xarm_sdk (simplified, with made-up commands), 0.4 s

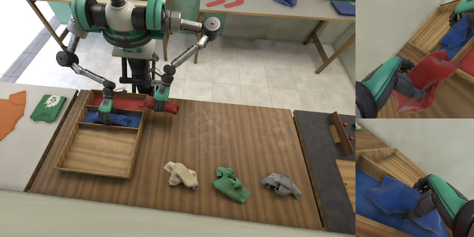R 501 -54 55, 40 1 -92, 92 0 40, 68, tips 17 -9 123, 22 73 126, 4 73 126, -13 73 123, -28 66 109. L 408 256 146, 11 -3 -99, -95 30 -11, 70, tips 18 -2 125, 21 -92 128, 4 -84 127, -13 -82 121, -28 -84 109. Base. Camera 930 423 962, -47 -5 -88, -11 99 1
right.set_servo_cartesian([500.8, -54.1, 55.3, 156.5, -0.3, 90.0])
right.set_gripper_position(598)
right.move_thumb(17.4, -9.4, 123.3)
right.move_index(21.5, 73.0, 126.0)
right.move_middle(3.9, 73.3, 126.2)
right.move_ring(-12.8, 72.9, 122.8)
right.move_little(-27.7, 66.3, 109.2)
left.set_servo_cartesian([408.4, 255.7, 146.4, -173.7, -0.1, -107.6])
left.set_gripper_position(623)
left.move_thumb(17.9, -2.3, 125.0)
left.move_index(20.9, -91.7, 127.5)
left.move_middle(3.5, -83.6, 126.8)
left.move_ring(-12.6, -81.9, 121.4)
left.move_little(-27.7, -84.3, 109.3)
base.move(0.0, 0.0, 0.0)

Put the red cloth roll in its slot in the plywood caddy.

right.set_servo_cartesian([495.8, -53.8, 52.9, 157.1, -0.2, 90.1])
right.set_gripper_position(465)
right.move_thumb(15.9, 19.9, 126.0)
right.move_index(21.0, 59.1, 123.0)
right.move_middle(4.2, 64.9, 123.9)
right.move_ring(-12.2, 66.5, 121.3)
right.move_little(-27.6, 66.5, 109.2)
left.set_servo_cartesian([408.2, 255.7, 146.9, -173.6, 0.0, -107.6])
left.set_gripper_position(492)
left.move_thumb(16.3, -22.3, 124.8)
left.move_index(20.9, -91.8, 127.5)
left.move_middle(4.5, -67.5, 123.2)
left.move_ring(-12.7, -81.5, 121.4)
left.move_little(-27.7, -84.8, 109.3)
base.move(0.1, -0.1, 0.0)
